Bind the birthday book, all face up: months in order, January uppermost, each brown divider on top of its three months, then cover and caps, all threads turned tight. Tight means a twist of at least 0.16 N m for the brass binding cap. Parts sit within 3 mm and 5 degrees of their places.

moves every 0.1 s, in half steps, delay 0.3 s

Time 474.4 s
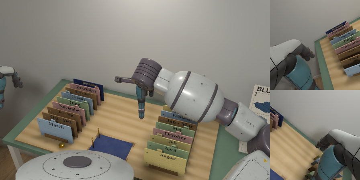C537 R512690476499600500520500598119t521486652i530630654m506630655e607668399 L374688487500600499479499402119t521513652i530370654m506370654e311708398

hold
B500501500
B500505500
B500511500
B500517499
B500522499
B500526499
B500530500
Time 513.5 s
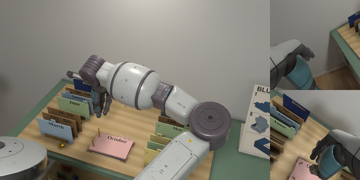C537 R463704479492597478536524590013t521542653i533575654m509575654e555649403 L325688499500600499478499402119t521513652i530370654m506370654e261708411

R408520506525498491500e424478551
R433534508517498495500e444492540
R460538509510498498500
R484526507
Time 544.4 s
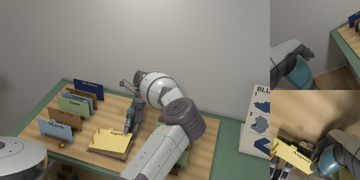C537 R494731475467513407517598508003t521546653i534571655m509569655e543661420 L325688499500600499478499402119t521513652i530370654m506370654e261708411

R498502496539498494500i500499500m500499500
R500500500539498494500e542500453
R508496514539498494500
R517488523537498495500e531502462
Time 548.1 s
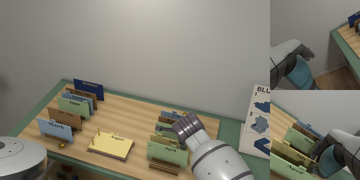C537 R552718449503600508535491593010t521543654i534573655m509573655e587689316 L325688499500600499478499402119t521513652i530370654m506370654e261708411

Rt500504498i499498499m500499499
Rt501509496i499496497m500497497
Rt502515494i498494497m499495496
hold
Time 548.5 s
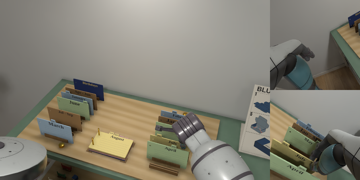C537 R552718449503600508535491593000t521547654i534567656m509568655e587689315 L325688499500600499478499402119t521513652i530370654m506370654e261708411

Ri498493498
hold
Ri499493497
hold
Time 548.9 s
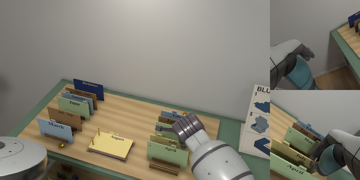C537 R552718449503600508535492593000t521549653i533568655m508568654e587689315 L325688499500600499478499402119t521513652i530370654m506370654e261708411

R500496500
R500470500
R496440502
R483416505
R468404512
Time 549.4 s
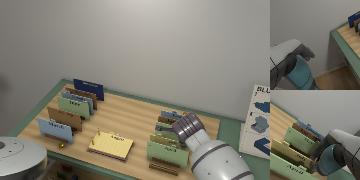C537 R552717449503600508535492593000t521549653i534567654m508568654e587689316 L325688499500600499478499402119t521513652i530370654m506370654e261708411

R459396516
R453400518496500502500
R450426525485500505500
R446458531470502507500
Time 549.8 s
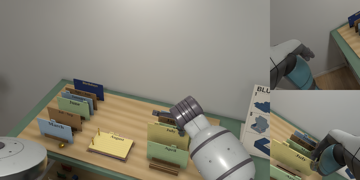C537 R547699450503600508535491593000t521549653i534567654m508568654e588685322 L325688499500600499478499402119t521513652i530370654m506370654e261708411

R447488534463502510500
R449506533461502511500
R454516529461504511500
R454516529462504508500e472462589
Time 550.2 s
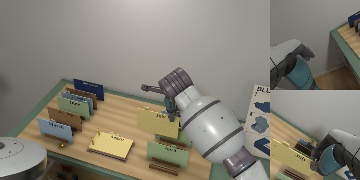C537 R536686455499600494536506593000t521549653i534567654m508568654e587676341 L325688498500600499479499402119t521513652i530370654m506370654e261708411

R454516529462504508500e466460587
R454514529461502511500e466472585
R454516529461502511500e464484586
R455518531463504510500e460484583
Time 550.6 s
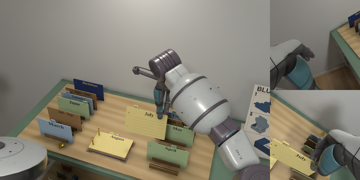C537 R526689460491594467536534587000t521549653i534567654m508568654e582668362 L325688499500600499478499402119t521513652i530370654m506370654e261708411

R454518529463504510500e456484583
R453518527461502511500e454480575
R453520527461502511500e451470568
R455520527463504510500e450476566
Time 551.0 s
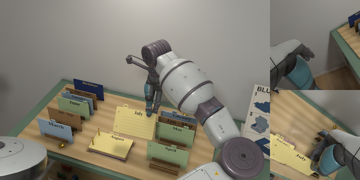C537 R516692465483580442535560572000t521549653i534567654m508568654e574663380 L325688499500600499478499402119t521513652i530370654m506370654e261708411

R459524525463504510500e452492565
R462532523463504510500e450484559
R470540520463504510500e448474551
R472546517463504510500e442468552
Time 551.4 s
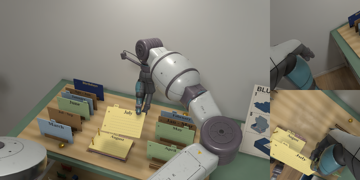C537 R506695470476559423531580551000t521549653i534567654m508568654e564659395 L325688499500600499478499402119t521513652i530370654m506370654e261708411

R475552513464502512500e440474553
R477556512464502512500e433476556
R479554512465504509500e424472556
R483550510468504508500e420474555
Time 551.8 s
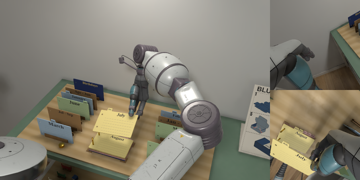C537 R499703473470532410525593526000t521549653i534567654m508568654e553654408 L325688499500600499478499402119t521513652i530370654m506370654e261708411

R488546508478502505500e442492541
R495542502488502503500e474512525
R500530500e498518510
R502516499e504514505
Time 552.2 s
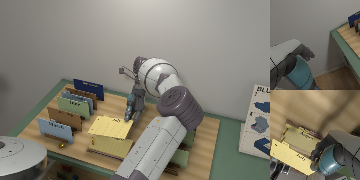C537 R494713475467507406518598501000t521549653i534567654m508568654e537649420 L325688499500600499478499402119t521513652i530370654m506370654e261708411

Re504506500
R497500499
hold
hold
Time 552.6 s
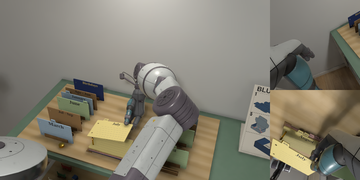C537 R494718475466503406517598497000t521549653i534567654m508568654e534652423 L325688499500600499478499402119t521513652i530370654m506370654e261708411

R501510497498500496500
R501518493497500493500
R499518494495500494500
R499514498
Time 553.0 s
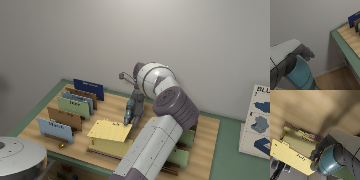C537 R494718475466504406518598498000t521549653i534567654m508568654e535652423 L325688499500600499478499402119t521513652i530370654m506370654e261708411

R501512502500500500500e507516501
R500512500e512520501
R502514499e511518500
R500514500e507516501
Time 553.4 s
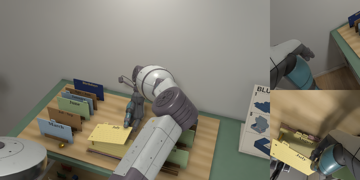C537 R494722474466503406521598495000t521549653i534567654m508568654e534653424 L325688499500600499478499402119t521513652i530370654m506370654e261708411

R500510500
hold
R500500500
hold
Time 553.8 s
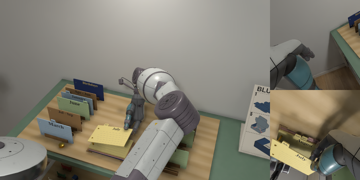C537 R494725474466503406521598496000t521549653i534567654m508568654e536657424 L325688499500600499478499402119t521513652i530370654m506370654e261708411

R500502500
R500512500
R500524500e508524503
R500530500t501513496i498492497m500495498e511532504
R502528499t501510497i499494498m500496499e512530501
Rt500503499i500498499m500499499
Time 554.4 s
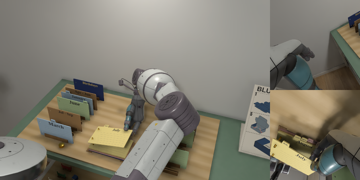C537 R494727474466503406521598496000t521549653i534567654m508568654e536658424 L325688499500600499478499402119t521513652i530370654m506370654e261708411

R500498500t500499500i500501500m499500500
R498490501m500501500
R499492498502500499500i500501500m500501500
R499496498514500496500t500499500i500501500m500501500
